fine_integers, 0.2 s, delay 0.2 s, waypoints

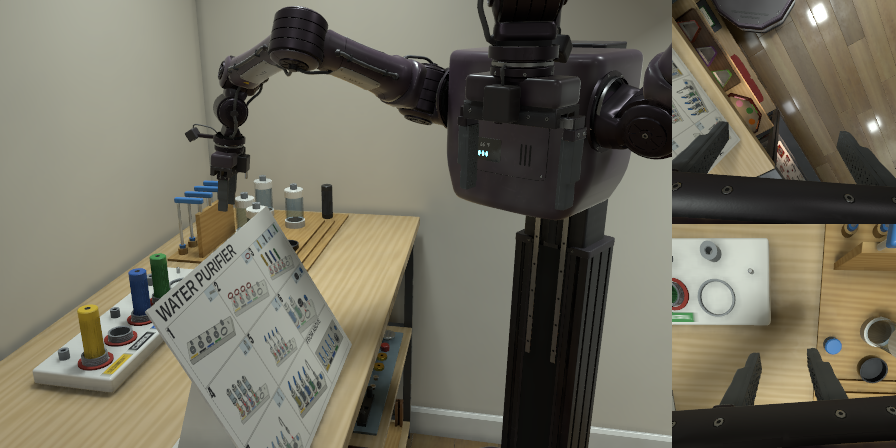R 327 -586 966, 8 -9 -99, -77 -64 -1, 46. L 462 221 1178, 0 0 -100, 0 100 0, 110. Base. Camera 1057 584 1363, -64 -70 -32, -74 68 -2
32677,-58570,96574,27983,-13186,1670,4594,46183,22135,117799,3,-31391,1,11000,0,0,0

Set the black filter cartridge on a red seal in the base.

18045,-64129,96574,26447,-15082,2361,4594,46197,22148,117790,4,-31403,9,11000,-38,-20,-1
